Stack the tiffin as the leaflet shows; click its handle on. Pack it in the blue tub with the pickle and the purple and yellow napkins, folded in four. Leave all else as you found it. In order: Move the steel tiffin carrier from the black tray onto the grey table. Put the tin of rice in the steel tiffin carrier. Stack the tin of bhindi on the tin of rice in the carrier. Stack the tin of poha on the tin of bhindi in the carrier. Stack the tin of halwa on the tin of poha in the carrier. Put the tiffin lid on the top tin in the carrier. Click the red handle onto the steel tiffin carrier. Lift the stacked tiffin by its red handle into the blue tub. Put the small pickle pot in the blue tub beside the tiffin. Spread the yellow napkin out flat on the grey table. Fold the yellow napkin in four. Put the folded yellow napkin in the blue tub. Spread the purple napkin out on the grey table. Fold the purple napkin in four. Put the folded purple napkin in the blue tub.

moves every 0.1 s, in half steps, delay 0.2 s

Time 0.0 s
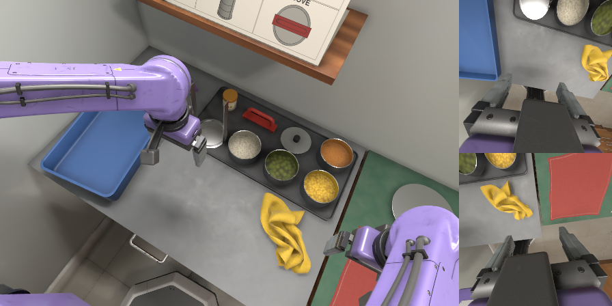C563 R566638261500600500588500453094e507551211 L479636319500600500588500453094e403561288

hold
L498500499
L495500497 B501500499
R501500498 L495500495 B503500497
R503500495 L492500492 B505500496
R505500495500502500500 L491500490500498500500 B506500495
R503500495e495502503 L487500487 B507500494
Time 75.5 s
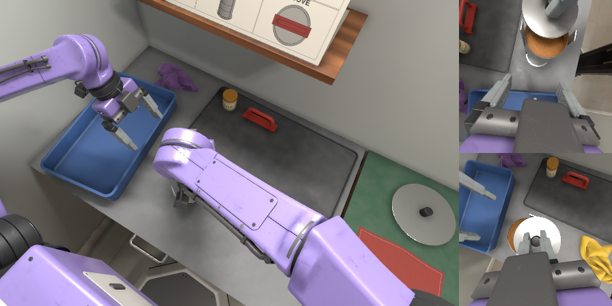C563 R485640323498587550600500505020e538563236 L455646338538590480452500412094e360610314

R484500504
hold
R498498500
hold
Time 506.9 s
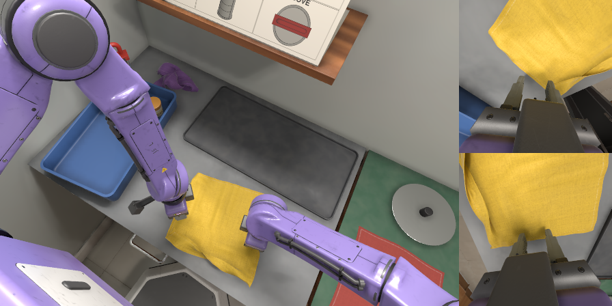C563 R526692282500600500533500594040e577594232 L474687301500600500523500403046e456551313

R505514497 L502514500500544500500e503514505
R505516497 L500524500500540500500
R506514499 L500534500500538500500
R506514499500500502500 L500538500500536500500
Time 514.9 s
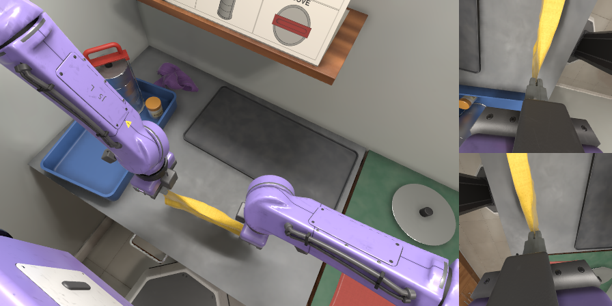C563 R521660280499600500542500591002e579574228 L467660305500600499457500410002e427531314

R510536516494500501500 L510536518495500503500
R512538524492500502500 L514540525493500504500
R516536531491500504500 L518536533491500504500
R519532537489502505500 L519532537489500505500
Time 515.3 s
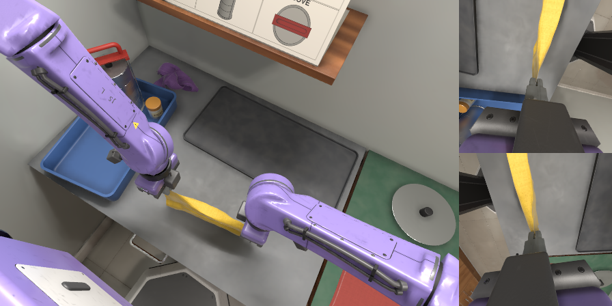C563 R522664281499600497542503591002e579576230 L468664306499600498457498410002e430535316

R522528540489502507500e489530521 L522526540489500505500
R522524542489500505500e487528524 L522524542489500505500
R522524542489500505500 L522524542489500505500
R522526542489500505500 L522526542489500505500
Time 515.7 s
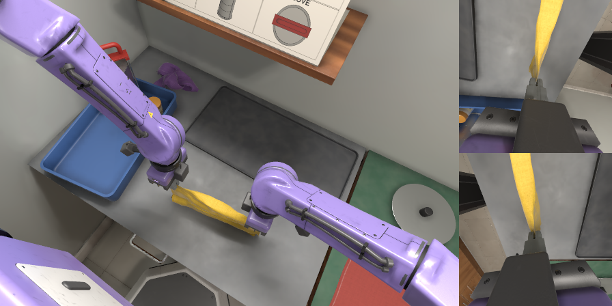C563 R525670287496600491543509590002e577580234 L471670312496600492458491410002e429544323

R522528540491500504500 L522528540491500504500
R522532540491500504500 L522532540491500504500
R521534538493500504500 L521534538493500504500
R519536537493500504500 L521536536493500504500
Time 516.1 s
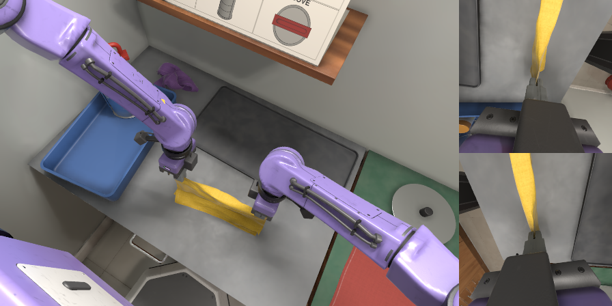C563 R528674294493599485542517589002e573585238 L475674319493599486458484411002e428553328

R519538535495500503500 L519540535493500504500
R518542531495500503500e475540523 L516542531492500502500
R518544531495500503500e474542519 L516544531494500501500
R515546529495500503500 L515544529494500501500
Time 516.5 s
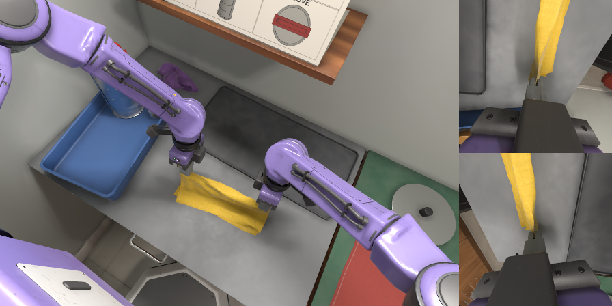C563 R532680300491598480541522588002e569589243 L478680325490598481458479412002e430562331

R515546527 L515546527
R514548525496500501500 L514546525496500501500
R511544522 L514544523496500501500e511558504
R511540520498500500500 L511540520e513550501
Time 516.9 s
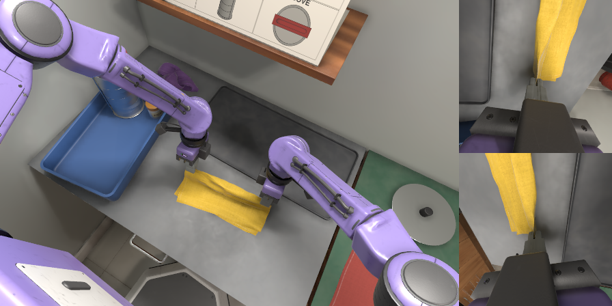C563 R535687305489597477541526587002e564596247 L481687330489597477459475412002e432571333

R508530515 L508532515e508538500
R507520511 L504522509
R503510505500500500500
L500504502500500502500
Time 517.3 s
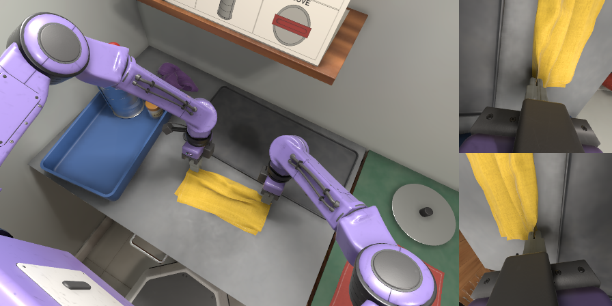C563 R536694309489596475541527587002e559602250 L483694334489596475459473413002e435579333

R500502500
hold
L500500500
hold
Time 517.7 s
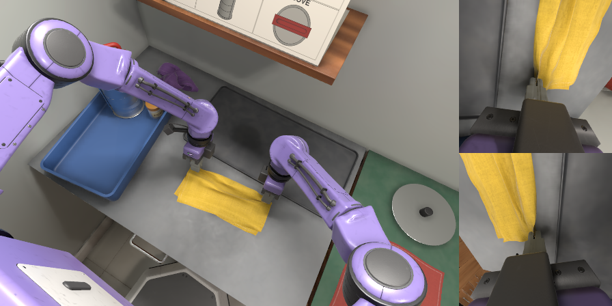C563 R537696309489596475541527587002e558603251 L483696335488596476459473413002e435580333

R500500498500500500526 L500500500500500500526
L500498500
R500498500
hold
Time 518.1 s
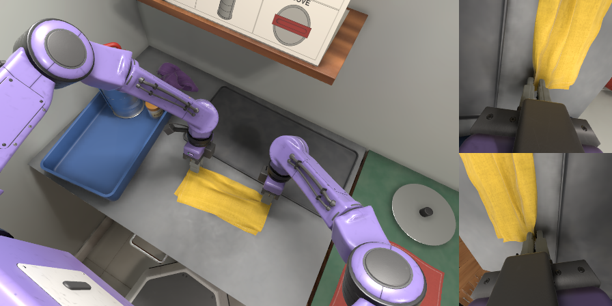C563 R537696309489596475541527587023e558603251 L483696335488596476459473413026e435581333

hold
R500498500
R500498500 L500498500
R500496500 L500496500
R503494503 L503494503
R503490505 L503490505
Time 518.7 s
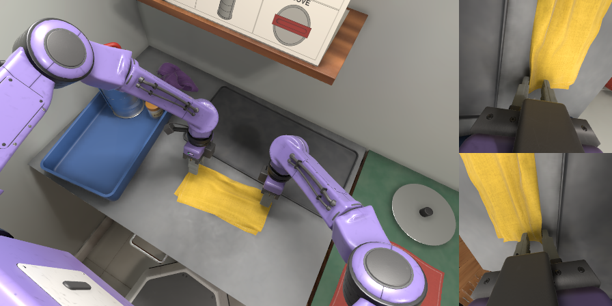C563 R537696309489596475541527587028e558603251 L483696335488596476459473413028e435580333

R507486511 L507486511
R508480515502500500500 L508480515501498498500
R508474517507500496500 L508474515507496496500
R508466515517500492500 L507466513517492492500
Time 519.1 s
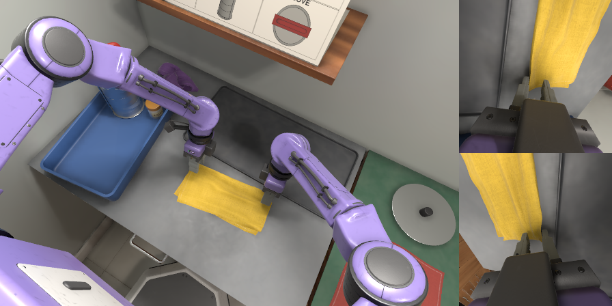C563 R537694310489596475541527587028e558602251 L484694336488596476459473413028e435580333

R507460511526500488500 L507460511524488490500
R506454507532502486500e552452467 L504454509532484488500
R508454498532502486500e552454461 L503456505532478488500
R514456489526502490500e551460455 L498464500526472490500
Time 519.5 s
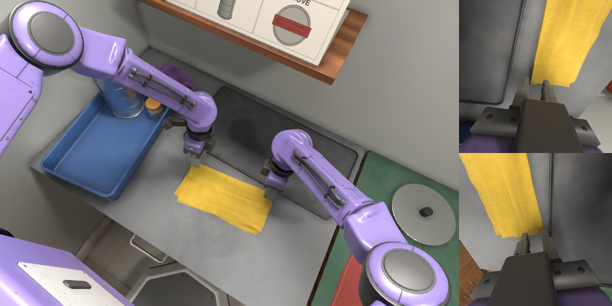C563 R539689313492598482542519589028e561597250 L485689338492598482462481410028e434573332

R524464478519500493518 L495476495517466492516
R531472466 L491488490507462496500e509464486
R537478458504500501500 L491494488502458500500e510478489
R540480453501502504500 L492500483500456500500
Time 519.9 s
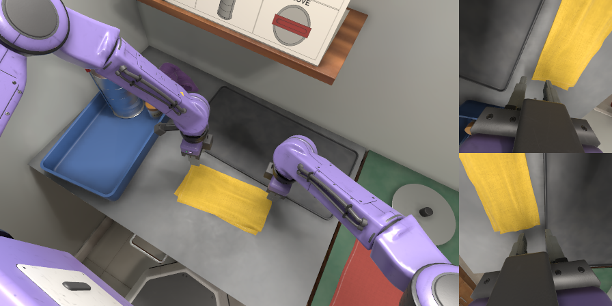C563 R541682312499600498543502590040e570590243 L485683338500600498475498403037e436561329

R542480451 L490500484498454500500
R542480451500502502500 L490500482498454499500
R541480449500502502500e532488443 L490500484498454499500
R540480451500502502500e531488439 L490500484498454499500
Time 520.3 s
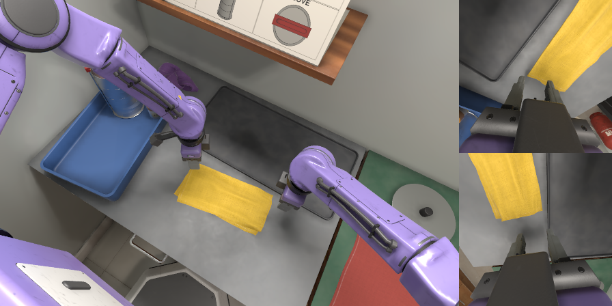C563 R548678303498600501544500590046e576586234 L483683336501600498503498400044e438557327

R540480451501502504500e528490438 L490500486498454500500
R542480451e526488436 L490500484498454500500
R542478451e522488439 L490500484498454500500
R542480451500502502500e520492438 L490500484498454499500
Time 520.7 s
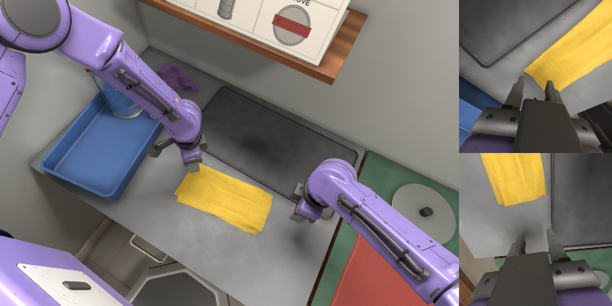C563 R554675296497600502545500589046e582584224 L482683333502600498526497403044e440555325

R540480451500502502500 L490502484498454499500
R540480451500502502500 L490500486498454499500
R540480451500502502500 L490500486498454500500
R542480451501502504500 L490500484498454500500
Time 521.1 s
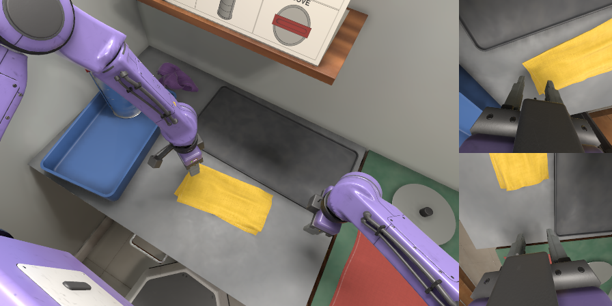C563 R561672288496600503546500589046e585582214 L480683331503600497550496414044e443552323

R542480451 L490500484498454500500
R542480451 L490502484498454499500
R540480453500502502500 L492500485498456499500
R538480454 L490500486498456499500
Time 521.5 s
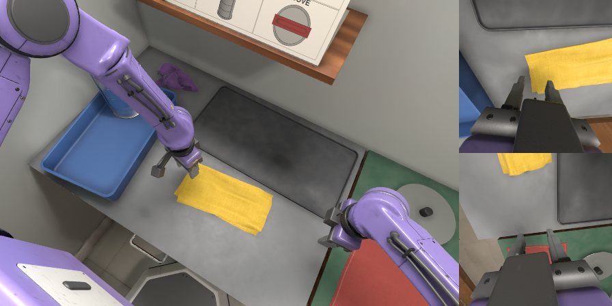C563 R569668279494600504547500589046e587581203 L479683328504600497574495433044e446550320

R533484459500502502500e499506445 L491500488498462500500
R527488469 L493500489500470500500
R518494479 L496500493500482500500
hold
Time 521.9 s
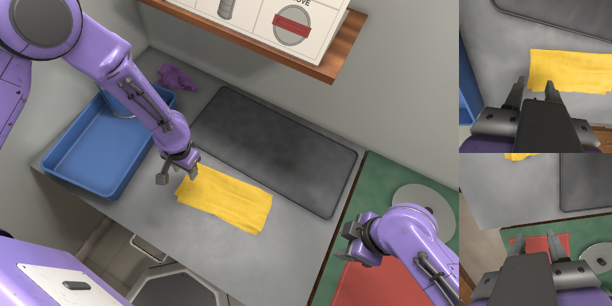C563 R574665273493600504547500588046e587580193 L477683326505600497587494450044e448549318

hold
hold
hold
L500500500
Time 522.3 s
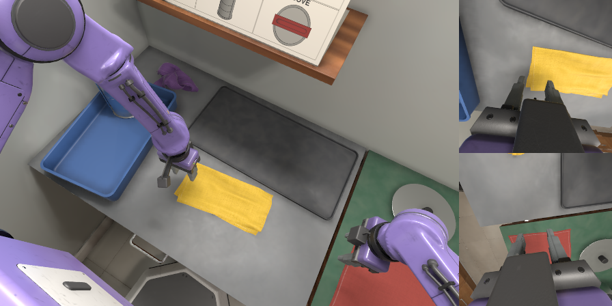C563 R577664270492600504548500588046e587581189 L477683325506600497590494457044e449548317

L500502500
L500506500
L500512502
L500520502
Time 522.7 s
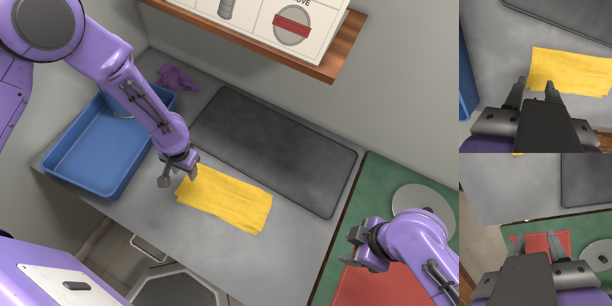C563 R577664270493600504548500588046e587581189 L477683325506600497590494457044e449548317

L502530501
L502538501
L505540503
L503542503
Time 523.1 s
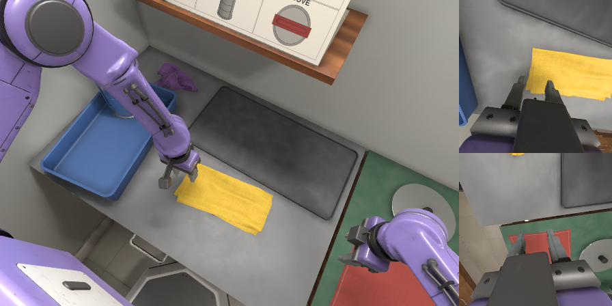C563 R576664270493600504548500588046e587581189 L477686325506600497590494457044e450551317

L503540503
L502538501
L504530501
L502522500
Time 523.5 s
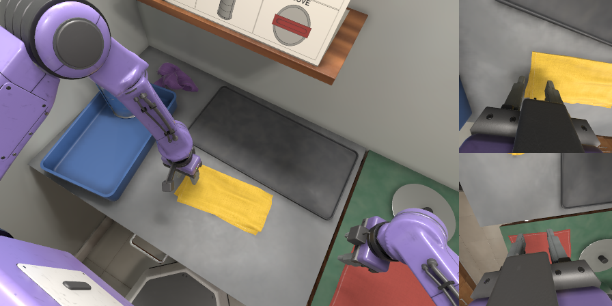C563 R577664270493600504548500588046e587581189 L478694326506600497590494457044e453557319

L502514501
L500508500500498500500
hold
hold
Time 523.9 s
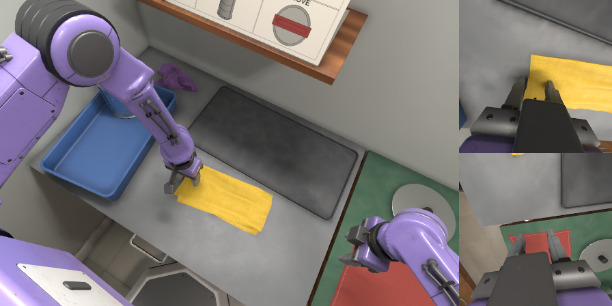C563 R577664270493600504548500588046e587581189 L478697326506600497590494457044e454561319

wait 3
L500502500
L500506500
hold
L500508500
L500506500
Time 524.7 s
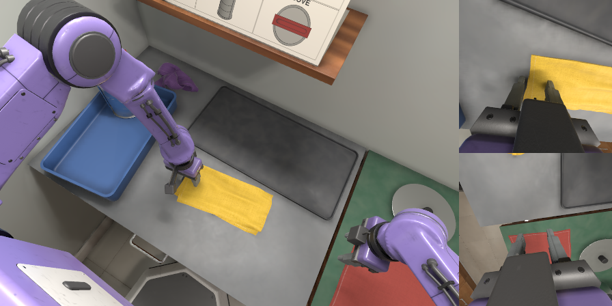C563 R577664270493600504548500588046e587581189 L478698326506600497591494458044e454562319

L500506500
L500506500500500500494
L502506500
L506504499
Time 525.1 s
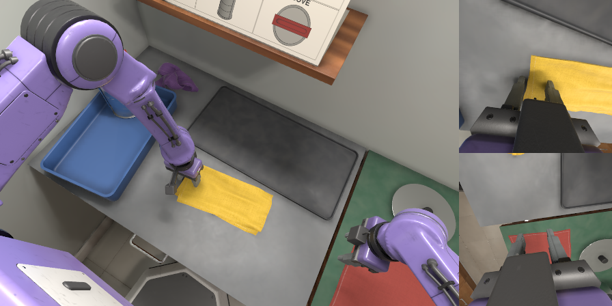C563 R577664270493600504548500588046e587581189 L478699326506600497591494458044e455563319

L509504496500500498494
L511504495
L511504493500502498493
L513502493
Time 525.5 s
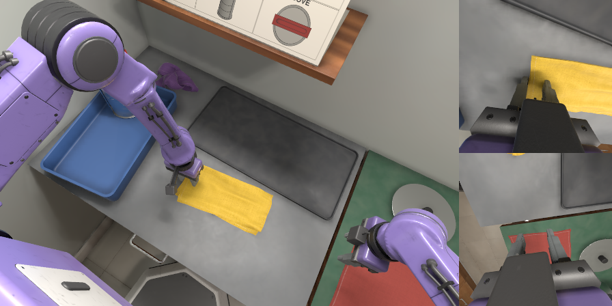C563 R576664270493600504548500588046e587581189 L478699326505600497591494458033e455563319

L511502493500500498493
L511502495
L509504496500500498493
L509504496
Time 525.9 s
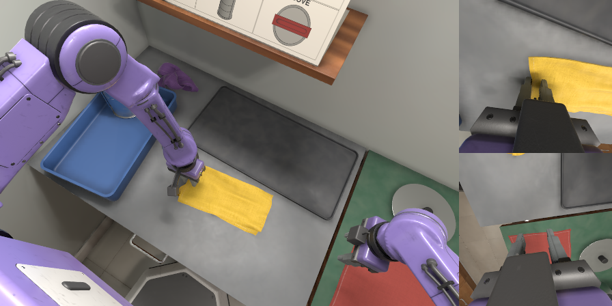C563 R576664270493600504548500588046e587581189 L480699325505600498590494458020e456563318

L507502496498500500495
L505504497
R500500500 L506504499500500500497
L506504499
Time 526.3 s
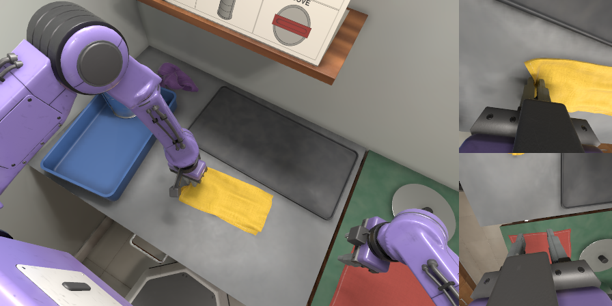C563 R576664270493600504548500588046e587581189 L481699325506600497590493458010e457563318

L505504497500500500497
L505504497
L505504497500500500497
hold
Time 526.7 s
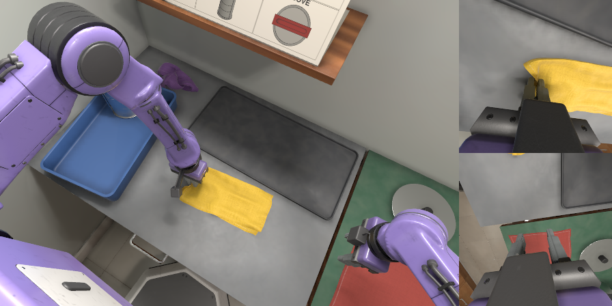C563 R576664270493600504548500588046e587581189 L482699324506600497591494458008e457563318

L503506497
L502508500500500500497
hold
hold
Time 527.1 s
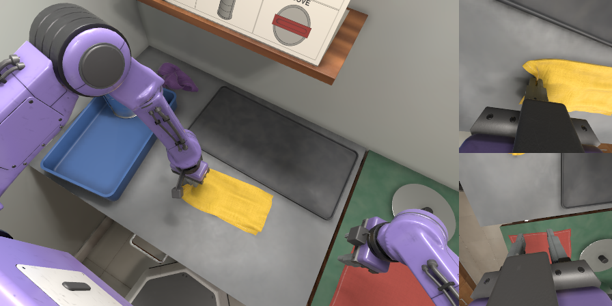C563 R576664270493600504548500588046e587581189 L483699324506600497591494458003e458563317

L500500500
L502496500
L504492499500500502500
L507480496
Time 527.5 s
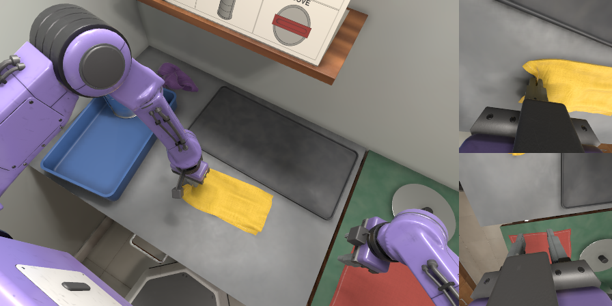C563 R576664270493600504548500588046e587581189 L483699324506600498591494458003e458563317

L509468496501502504500
L511458493
L511454495501502504500
L515456492501500506500
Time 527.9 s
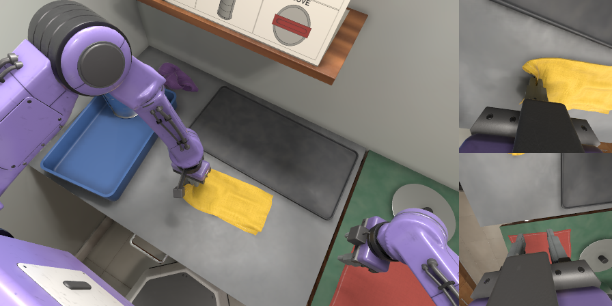C563 R576664270493600504548500588046e587581189 L484696323505600498591494458003e458561316

L519458491502500508500
L522460489504500509500
L524460488504500509500
L524462488504500509500
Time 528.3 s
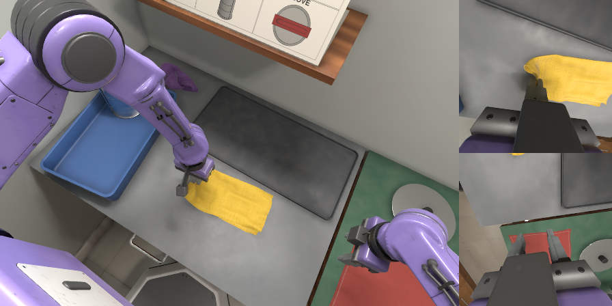C563 R576664270493600504548500588046e587581189 L486689322502600499590497457003e459555312

L524464488504500507500
L519472491503500505500
L513480493501500504500
hold
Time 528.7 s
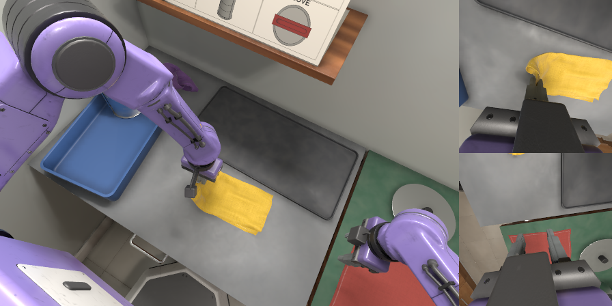C563 R577664270493600504548500588046e587581189 L490682320497600501590503457003e462550306

L504494499500500502500
hold
L500500500
hold
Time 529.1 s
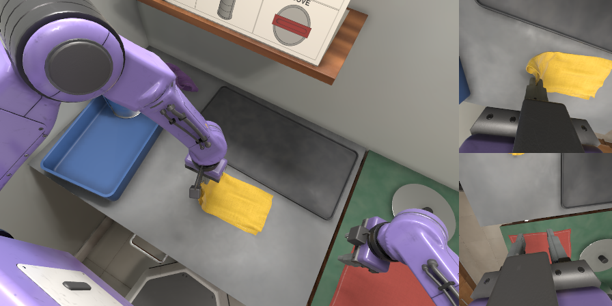C563 R576664270493600504548500588046e587581189 L492680320495600502590505457003e462549304

hold
hold
hold
L503498497
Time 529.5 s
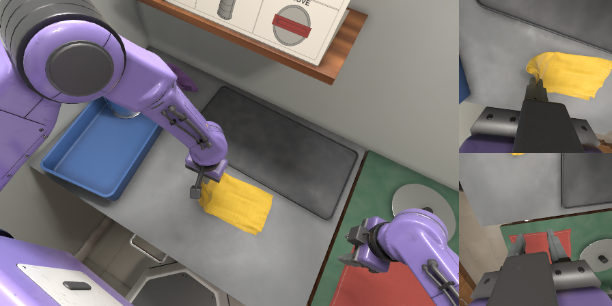C563 R576664270493600504548500588046e587581189 L492680320495600502590505457003e463549304

L511494493500500502500
L522486489501500506500e506498490
L531480484504500507500e507498488
L539476482504500507500e507498488
L540476480504500509500e509500487
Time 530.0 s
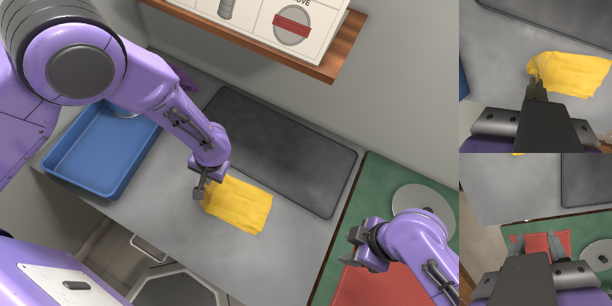C563 R576664270493600504548500588046e587581189 L494679318494600502590507457003e463548303

L542478480504500509500e510506491
L542484478504500509500e511512495
L544494477504500507500e514520499
L546502477504500507500e516530500
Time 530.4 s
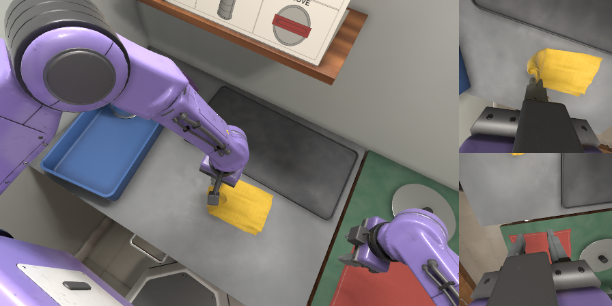C563 R576664270493600504548500588046e587581189 L501675315488599505590512458003e465548301

L548508476504500507500e519536502
L548512478506500507500e519540502
L546516479504500507500e519546504
L542522480503500505500e519550504
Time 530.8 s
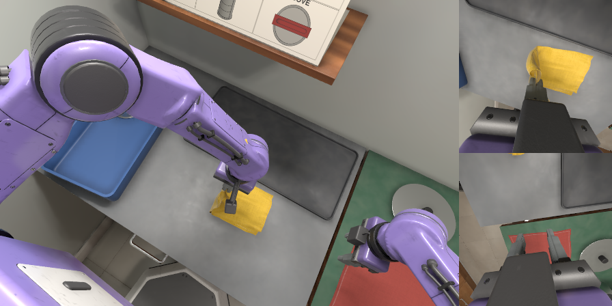C563 R576664270493600504548500588046e587581189 L508675311484598507589517458003e467553301

L540528480503500505500e518556506
L537532481e516560508
L535536481503500503500e514562507
L531536484503502503500e514564505
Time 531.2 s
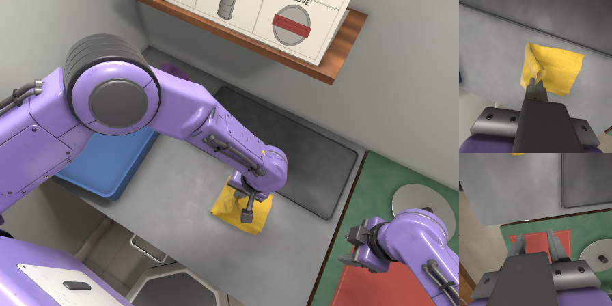C563 R577664270493600504548500588046e587581189 L516679308480598509588522459003e470561302

L526528488e511554504
L519520491e507538502
L509510496
hold
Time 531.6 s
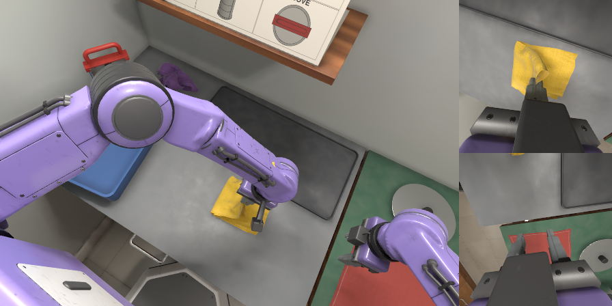C563 R577664270493600504548500588046e587581189 L521684306478597510588524458003e472571303

L500502500
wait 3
L502504500500498502500
L505508497e499520504
L513514493e499534506
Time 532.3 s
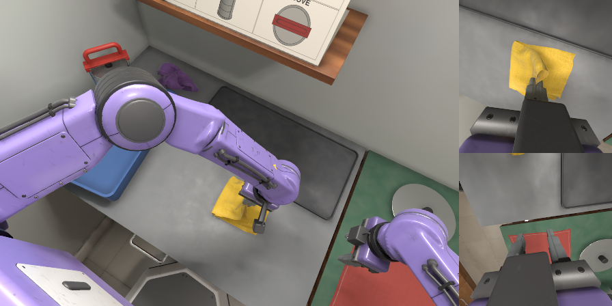C563 R577664270493600504548500588046e587581189 L521685305479597510588524458003e473573303

L519520491e501546506
L524526488e502552501
L526530488e501558498
L526530488e501560496
